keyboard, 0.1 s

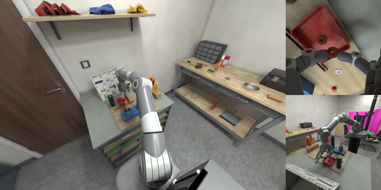R -207 737 787, 0 100 -1, 10 0 100, 17, tips 0 -22 158, 30 110 169, 0 18 160, -30 101 173. Camera 1658, 0 68 74, 100 0 0

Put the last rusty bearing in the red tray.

> x14
